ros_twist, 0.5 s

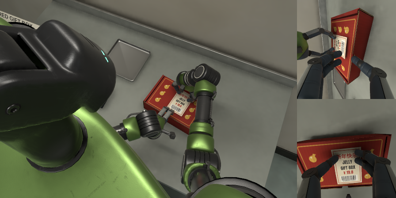R 547 93 92, 3 0 -100, 7 -100 0, 39, tips 0 -29 145, 12 28 146, -12 27 146. L 410 89 111, 79 6 -62, -61 -5 -79, 22, tips 0 20 145, 12 -19 146, -12 -19 146. Base. Camera 24 -143 1147, 35 29 -89, 61 -79 -2

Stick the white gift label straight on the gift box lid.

right_twist: {linear: {x: -0.072, y: -0.008, z: -0.005}, angular: {x: 0.00, y: 0.00, z: 0.00}}
right_gripper: {position: 0.040}
right_thumb: {thumb_x: 0.000, thumb_y: -0.003, thumb_z: 0.002}
right_index: {index_x: 0.000, index_y: 0.000, index_z: 0.000}
right_middle: {middle_x: 0.000, middle_y: 0.002, middle_z: -0.001}
left_twist: {linear: {x: -0.079, y: 0.157, z: 0.066}, angular: {x: 0.00, y: 0.00, z: 0.00}}
left_gripper: {position: 0.069}
left_thumb: {thumb_x: 0.000, thumb_y: 0.029, thumb_z: 0.000}
left_index: {index_x: 0.000, index_y: -0.029, index_z: 0.000}
left_middle: {middle_x: 0.000, middle_y: -0.030, middle_z: 0.000}
cmd_vel: {linear: {x: 0.000, y: 0.000}, angular: {z: 0.000}}
